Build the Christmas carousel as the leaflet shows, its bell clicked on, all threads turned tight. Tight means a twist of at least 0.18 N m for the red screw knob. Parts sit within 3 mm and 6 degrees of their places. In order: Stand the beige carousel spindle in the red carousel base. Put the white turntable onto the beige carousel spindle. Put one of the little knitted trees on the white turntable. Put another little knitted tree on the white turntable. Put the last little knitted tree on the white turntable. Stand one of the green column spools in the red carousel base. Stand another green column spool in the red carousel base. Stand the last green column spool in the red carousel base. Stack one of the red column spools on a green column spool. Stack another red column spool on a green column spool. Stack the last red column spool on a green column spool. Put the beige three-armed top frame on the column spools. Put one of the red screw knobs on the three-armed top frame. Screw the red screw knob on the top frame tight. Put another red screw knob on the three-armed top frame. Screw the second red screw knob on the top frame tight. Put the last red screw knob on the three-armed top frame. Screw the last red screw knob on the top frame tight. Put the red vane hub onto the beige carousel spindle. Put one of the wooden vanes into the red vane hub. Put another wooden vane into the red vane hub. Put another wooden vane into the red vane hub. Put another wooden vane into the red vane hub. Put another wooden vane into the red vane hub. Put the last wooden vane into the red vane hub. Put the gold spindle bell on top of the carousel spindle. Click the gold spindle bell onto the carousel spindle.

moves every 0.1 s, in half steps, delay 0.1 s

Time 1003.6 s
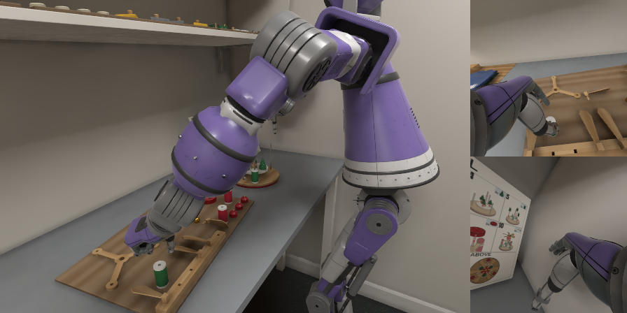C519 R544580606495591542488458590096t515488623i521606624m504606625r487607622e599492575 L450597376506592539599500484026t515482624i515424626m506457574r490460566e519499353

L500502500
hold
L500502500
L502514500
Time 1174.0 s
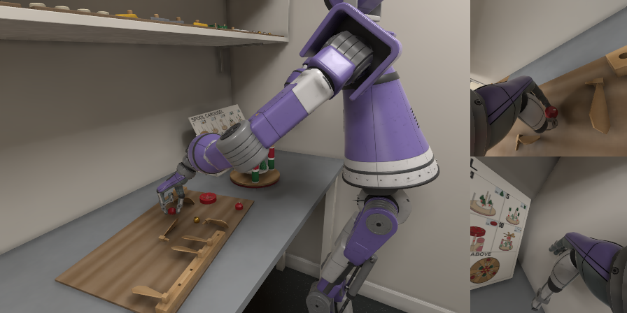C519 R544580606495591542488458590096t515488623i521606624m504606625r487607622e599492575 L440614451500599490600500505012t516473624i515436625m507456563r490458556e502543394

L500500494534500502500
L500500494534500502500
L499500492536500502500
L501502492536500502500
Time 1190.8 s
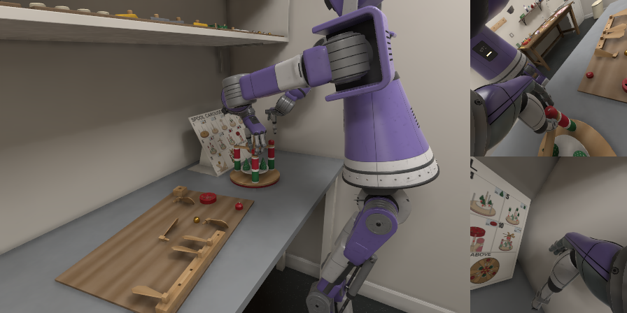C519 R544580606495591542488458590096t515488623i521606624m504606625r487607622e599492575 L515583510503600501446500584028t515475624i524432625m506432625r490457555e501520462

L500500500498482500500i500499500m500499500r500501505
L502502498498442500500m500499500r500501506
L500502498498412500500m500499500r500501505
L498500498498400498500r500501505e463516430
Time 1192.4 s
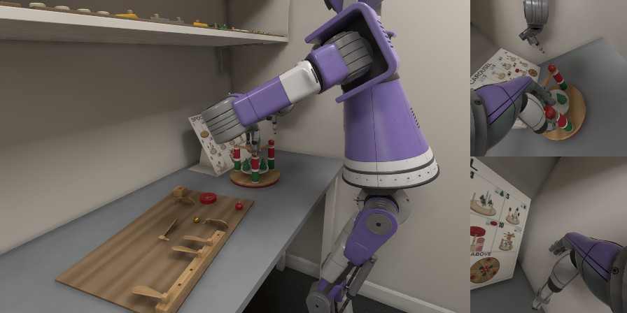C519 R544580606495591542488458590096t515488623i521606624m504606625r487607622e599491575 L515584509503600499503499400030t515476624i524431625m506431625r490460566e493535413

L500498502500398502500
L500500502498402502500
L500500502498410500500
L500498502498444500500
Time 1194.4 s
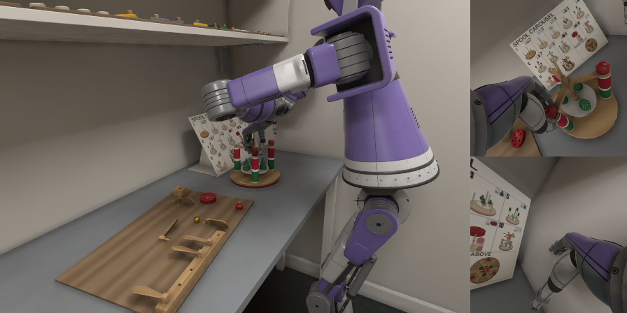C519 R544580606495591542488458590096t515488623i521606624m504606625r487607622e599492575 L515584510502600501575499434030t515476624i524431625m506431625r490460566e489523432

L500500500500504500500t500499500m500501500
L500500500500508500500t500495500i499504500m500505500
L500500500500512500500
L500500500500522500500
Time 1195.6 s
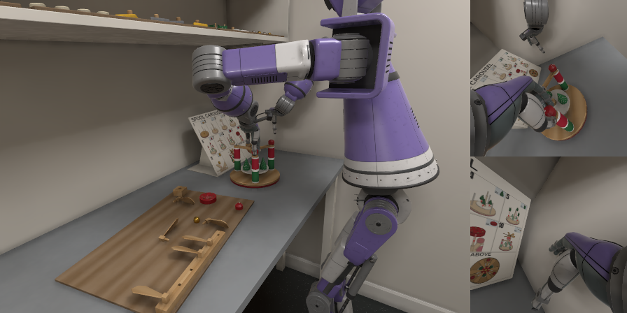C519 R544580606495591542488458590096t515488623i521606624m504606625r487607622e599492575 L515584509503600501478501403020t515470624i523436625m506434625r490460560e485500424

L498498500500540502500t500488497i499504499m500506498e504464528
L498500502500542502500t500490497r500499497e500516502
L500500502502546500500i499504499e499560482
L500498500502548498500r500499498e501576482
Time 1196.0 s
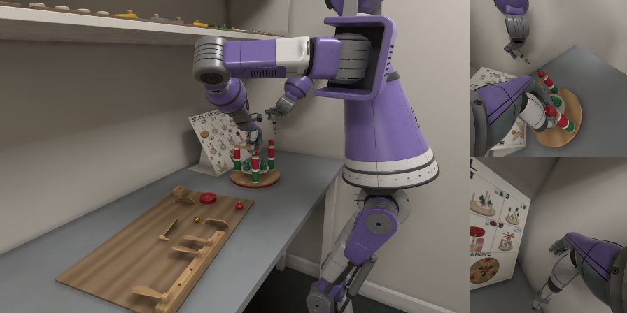C519 R544580606495591542488458590096t515488623i521606624m504606625r487607622e599491575 L515584509502600501448501415021t516471624i523435625m506434625r490458557e485502426

L500500500500550500500t499486496
L500500500500564500500t500485496i499505498m500508497r500499499
L500500500502586500500i499506498
L500500500502600500500t499485496
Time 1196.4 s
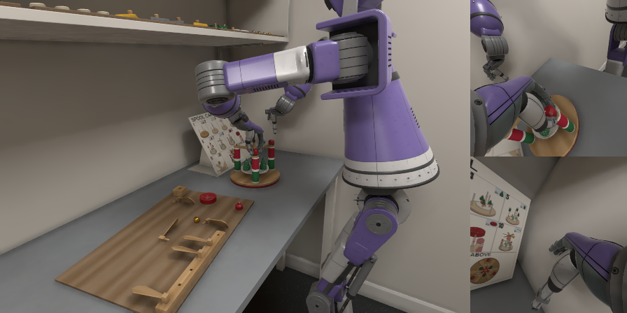C519 R544580606495591542488458590096t515488623i521606624m504606625r487607622e599491575 L515584509502600501413502451021t516470624i523435625m506434625r490457556e487513431

L500500500502604500500t499485495e526516587
L502500500502602500500
L502500500502602502500
L502500500500604502500e542494590
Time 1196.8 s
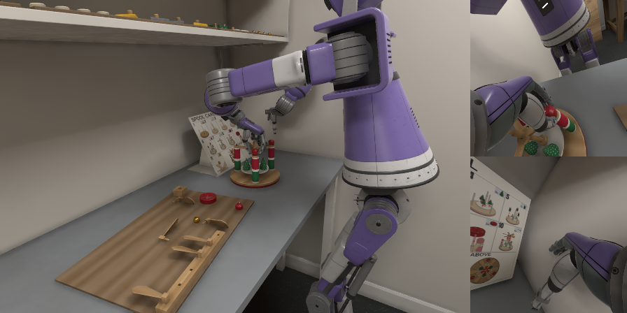C519 R544580606495591542488458590096t515488623i521606624m504606625r487607622e599492575 L515584510503600502403502525021t516470624i523435625m506434625r490457555e493516449

L502498500500604502500
L502498500500602502500t499483495i499507498m500509496
L502500498500604504500e538484558
L502500498500602504500
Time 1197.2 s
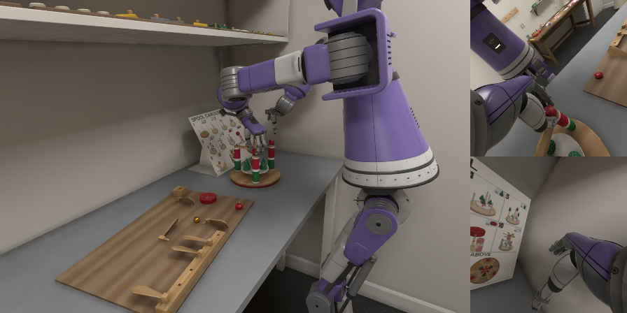C519 R544580606495591542488458590096t515488623i521606624m504606625r487607622e599492575 L515584510503600502449500586021t516470624i524435625m506435625r490457555e501513464

L500500498500602502500m499509497e519506521
L500498498500572502500e508520505
L500498498500530502500
Lt499484495i499505499m500508497
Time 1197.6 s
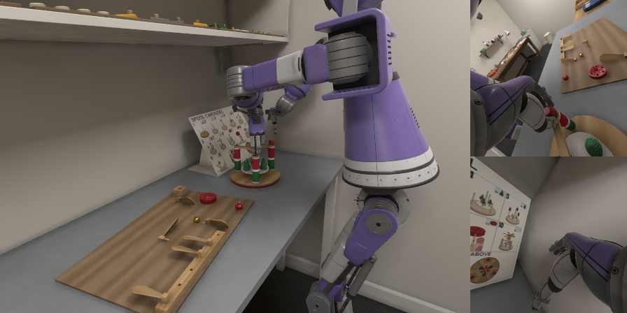C519 R544580606495591542488458590096t515488623i521606624m504606625r487607622e599492575 L515584510503600501498499600021t515471624i524436624m505435625r490457555e504515467

Lt499485495m501507497
Lt499488497i500503499m501506498
L500498498500494502500t500494499i500502500m500503499
L500498498500482500500t501500500i500500499m499500500
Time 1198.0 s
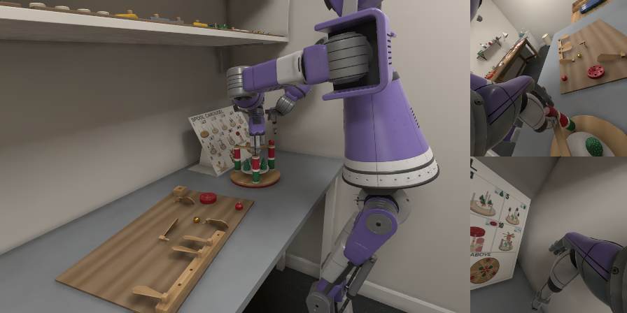C519 R544580606495591542488458590096t515488623i521606624m504606625r487607622e599492575 L515584510502600501497499600022t515471624i524436625m506435625r490457555e504515467

L500500498498454500500t500501500i500499500m499499500
L500500498498424500500t500501500i500498500m500498500
L498500500498406498500t500501500i500497501m500497500
L498500500498402498500i500498500e473514458
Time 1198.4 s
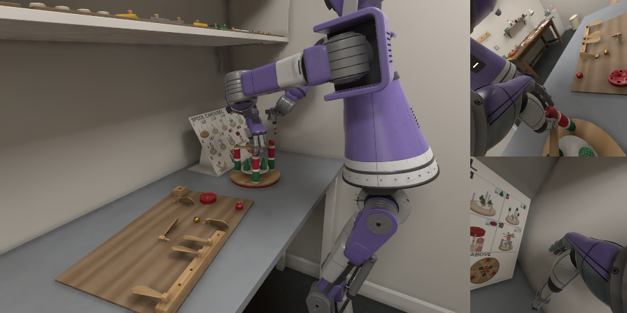C519 R544580606495591542488458590096t515488623i521606624m504606625r487607622e599492575 L515584510502600501448501585026t515474624i524433625m506433625r490457555e501519463

L498500498498400500500t500501500r500500501
L498500498498398500500t500502500r500501504
L500500500498398498500i500499500r500502506e463514418
L500500500500402498500m501499500r500502506
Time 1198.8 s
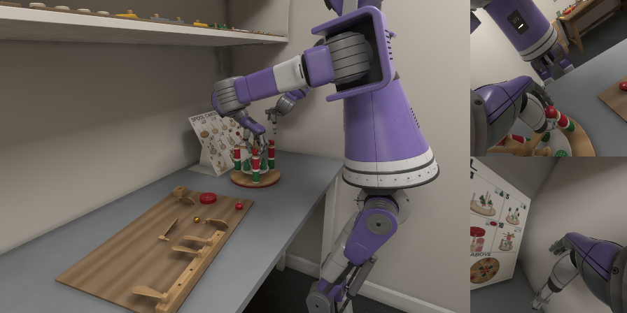C519 R544580606495591542488458590096t515488623i521606624m504606625r487607622e599492575 L515584510502600500403502526029t515475624i524432625m505431625r490458559e494522449

L500498500500400498500i500499501r500501505
L500500498500398498500r500501504e474504403
L500500500500398500500i500499500r500500503
L500500500500400498500r500500502
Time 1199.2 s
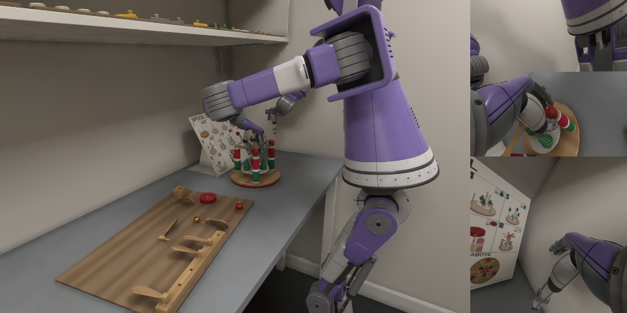C519 R544580606495591542488458590096t515488623i521606624m504606625r487607622e599491575 L515583510501600500412501452030t515476624i524431625m506430625r490460565e489522429

L502500498500404498500e488484431
L502500498500414500500
L504498500500416498500e505520454
L504498500500418498500e523570458
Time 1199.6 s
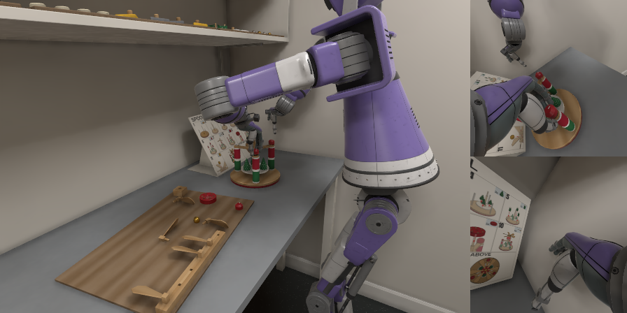C519 R544580606495591542488458590096t515488623i521606624m504606625r487607622e599491575 L515583510502600500462501408030t515476624i524431625m506430625r490460566e488522417

L500500500498412500500e530578472
L498498500498406500500
L500498502498402502500
L500500502498400502500
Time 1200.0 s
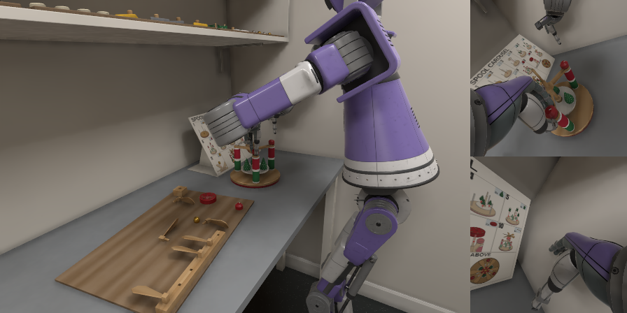C519 R544580606495591542488458590096t515488623i521606624m504606625r487607622e599491575 L515583509503600500530499405031t515476624i524430625m506430625r490460566e494537415

L500498502500404502500
L500498502500442502500
L502500500498480502500
hold
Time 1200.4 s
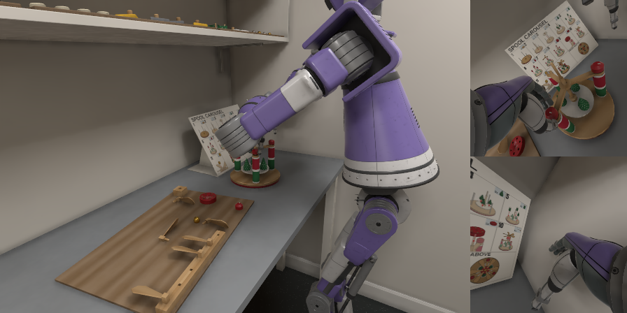C519 R544580606495591542488458590096t515488623i521606624m504606625r487607622e599491575 L515583510502600501569499428031t515476624i524430625m506430625r490460566e499544423

hold
L500500500500500500500
hold
L500500500500502500500t500495500i500504500m500505500
L500502500500506500500
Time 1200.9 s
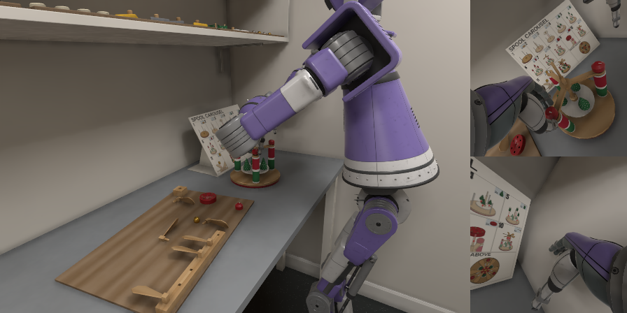C519 R544580606495591542488458590096t515488623i521606624m504606625r487607622e599491575 L515583510502600501569499428029t515475624i524431625m506431625r490460566e499544423

L500500500500512500500i500504500m500505500
L500500500500516500500t500496499i499500500m500501499e489486491
L500500500500536500500t501489497i499502499m500503498r500500498
L498500500502572500500t501484495i499505498m499506497r500500497
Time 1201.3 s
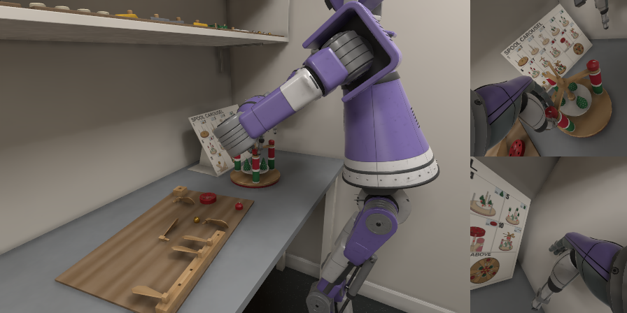C519 R544580606495591542488458590096t515488623i521606624m504606625r487607622e599492575 L515583510502600500556499417023t515472624i523434625m506435625r490460565e497542420

L498500500502594500500t501482494i499507498m499508497
L498500500502600500500t501478493i499509498m500510497r500500497
L500500502504596500500t501478492i499510497m500510496r500500497e468428496
L500500502504588500500t500478492i499511497m500511496e465414518
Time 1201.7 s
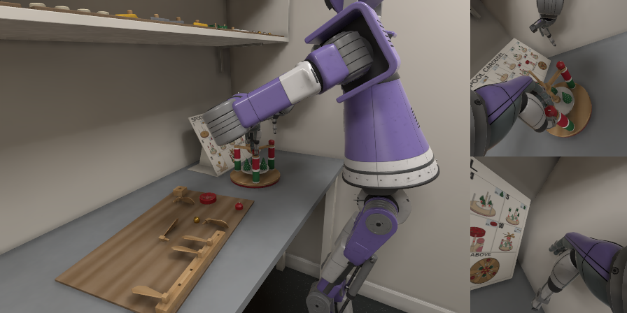C519 R544580606495591542488458590096t515488623i521606624m504606625r487607622e599491575 L515584509502600500487500401020t516470624i523435625m506436625r490460561e490529414

L498500500502580500500t500479493i499510497r500500497
L496500502502582500500t500480494i499509498m500510497
L498498502502586498500t500482494m500509497r500499497
L498498502502590498500t499483495i499508498e506506560
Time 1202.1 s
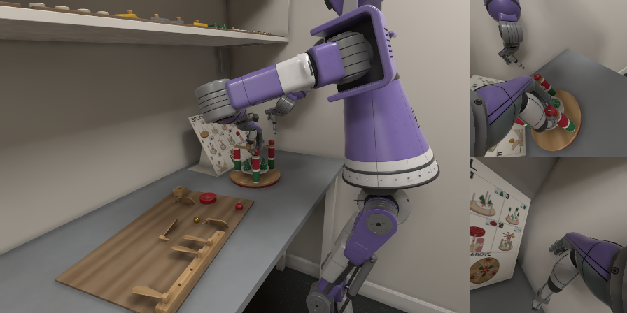C519 R544580606495591542488458590096t515488623i521606624m504606625r487607622e599492575 L515583509502600500432502426020t516470624i524435625m506435625r490459558e488522422

L500500502502598500500t499486496i499507498m500507497r500499498
L500500502502602502500t499488497i499506498m500506498r500499499
L500500500502604500500t498490497i499505498r500499499e524496597
L500500500502604500500t498491498i499505499r500499499
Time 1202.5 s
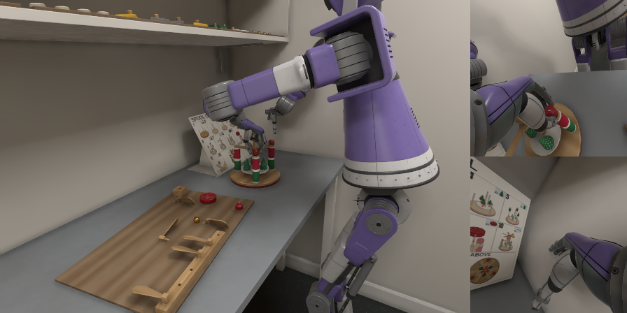C519 R544580606495591542488458590096t515488623i521606624m504606625r487607622e599492575 L515583510503600501400503493021t515470624i524435625m507435625r490458556e491522440

L500500500500604502500
L500500500500604504500t499490497e540484590
L500500500500604502500
L500500500500584502500
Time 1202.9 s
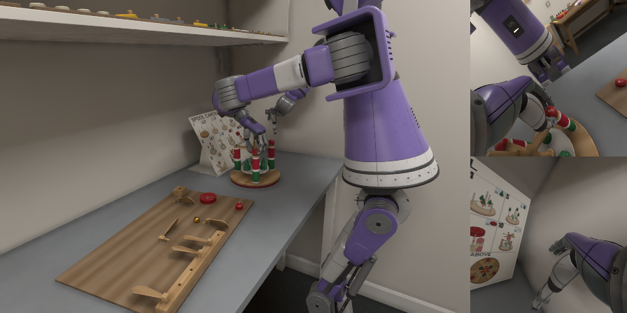C519 R544580606495591542488458590096t515488623i521606624m504606625r487607622e599491575 L515583510503600501425501566021t515471624i524435625m507435625r490457556e499520458

L500500500500542502500t500491498i499504499
Lt500493498i499503499m500505498
Lt499494499i499502499m500504498
hold
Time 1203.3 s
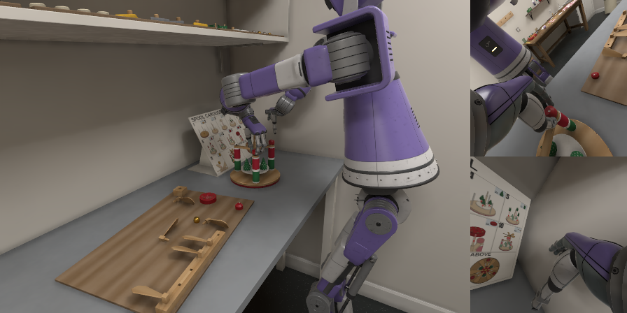C519 R544580606495591542488458590096t515488623i521606624m504606625r487607622e598491575 L515583510503600501438501579022t515471624i523435625m507435625r490457556e501519461

L500500500498496500500t500496499i500501500m500502499
L500500500500488500500t500499500i500501500m500501500
L500500498500464500500t500501500i500499500m500499500e485500479
L500500498498428500500t500502500i500499500m500499500
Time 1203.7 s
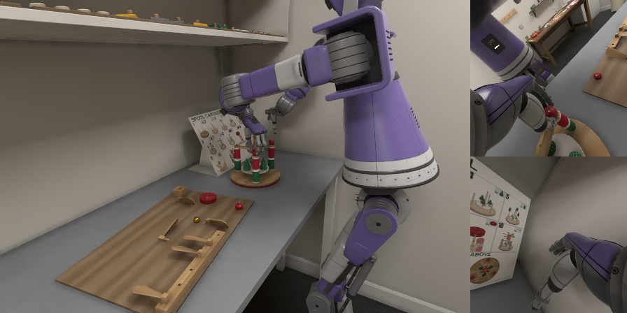C519 R544580606495591542488458590096t515488623i521606624m504606625r487607622e599491575 L515583510502600501428501570024t514472625i523434625m507434626r490457556e499519459

L500500500498404498500t501502500i500498500m500498500
L500500500498396498500t501502500i500498500m500498500e463514416
L500500500498396498500i500498500
L500500500498394498500i500499500m500499500r500501503
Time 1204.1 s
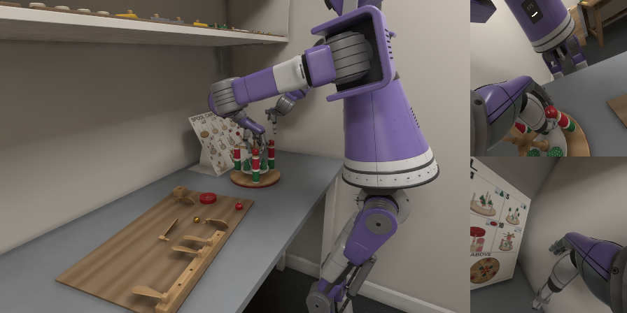C519 R544580606495591542488458590096t515488623i521606624m504606625r487607622e599491575 L515583510502600500400502503029t515475624i523432625m507431625r490457556e492522443

L500500498500392498500t500501500m500499500r500501505e474502399
L500500500500394498500r500501505
L502500500500400498500r500501506
L502500498500408498500r500501505
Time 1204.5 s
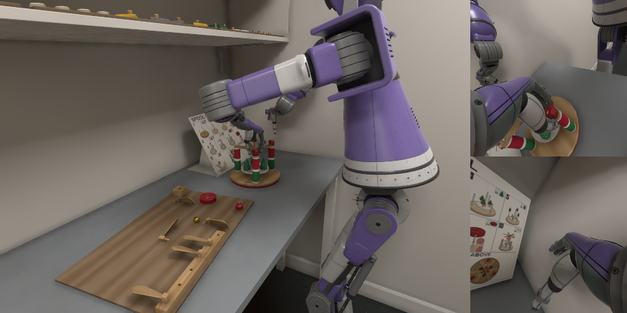C519 R544580606495591542488458590096t515488623i521606624m504606625r487607622e599491575 L515584510502600500428501431030t515475624i523431625m507430626r490459562e488521424

L502498500500416498500r500501504
L504500500500418498500e505524460
L504500500500420500500r500500501e524570464
L500500500498412500500e531582478
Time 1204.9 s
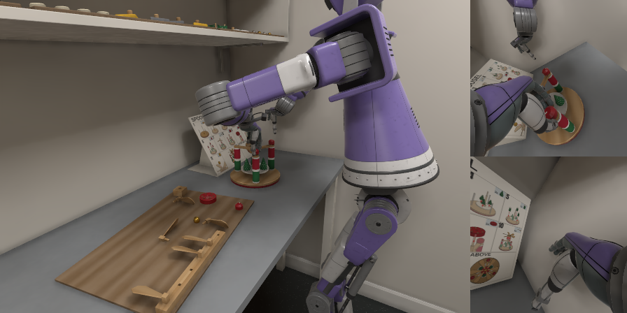C519 R544580606495591542488458590096t515488623i521606624m504606625r487607622e599492575 L516584509503600500482500402030t515475624i523431625m507430626r490460565e489527415

L498498502498402500500
L500500502498398500500
L500500502498392500500
L500498500498410502500
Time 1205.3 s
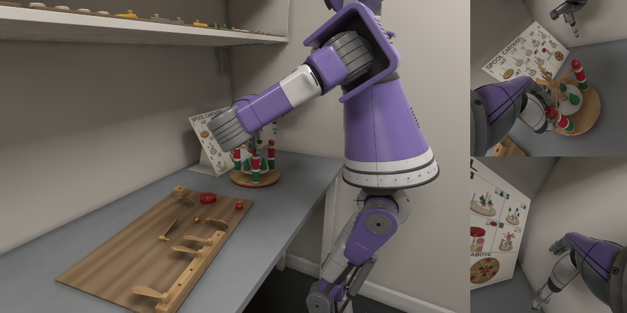C519 R544580606495591542488458590096t515488623i521606624m504606625r487607622e599492575 L515584510504600501555499416030t515475624i523431625m507430626r490460566e496541419

L500500500498450502500
L500500500498486502500
hold
L502502500500500500500
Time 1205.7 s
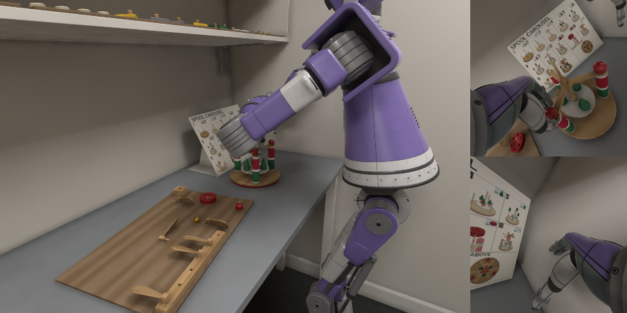C519 R544580606495591542488458590096t515488623i521606624m504606625r487607622e599492575 L515583510502600501572499431030t515476624i523431625m507430626r490460566e499545424

hold
L500500500
Lt500495500i500503500m500505500
L500500500500506500500i500504500
L500500500500510500500t500499500i500504500
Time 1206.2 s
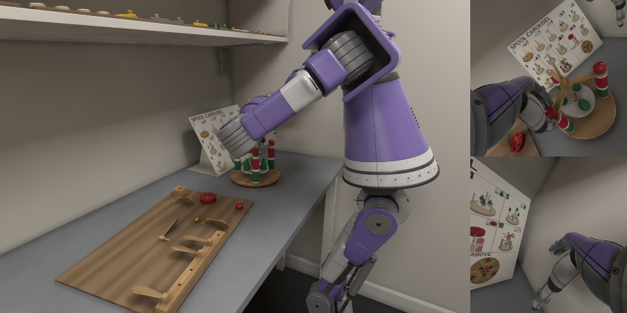C519 R544580606495591542488458590096t515488623i521606624m504606625r487607622e599492575 L515583510503600501572499430027t515474625i524433625m507433626r490460566e499545424

L500500500500514500500t501494499i500501500m500501499
L500502500500530500500t501485496i499504499m499505497r500500497e485478479
L500502500500564500500t502479493i499507497m499508496
L498500500502592500500t501482494r500500497
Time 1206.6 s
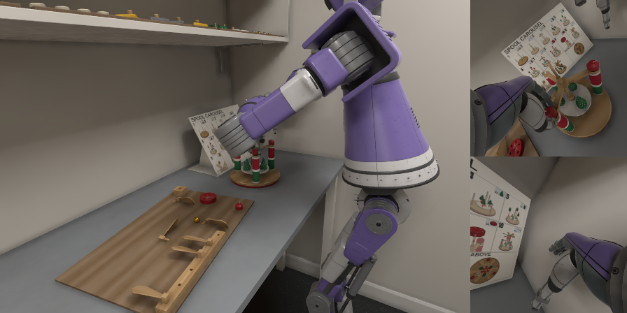C519 R544580606495591542488458590096t515488623i521606624m504606625r487607622e599491575 L516584510503600500556499417022t516471624i523435625m506435625r490460564e496540419

L498500500504602500500t500481494i499508498m500509497r500500497
L500500500504600500500t500479493i499510498m500511497e465428486
L500500502504592500500t499477492i499511497m500511496r500500497e465414512
L498500502502582500500t499479493i499509497m500510496r500499497e474426528
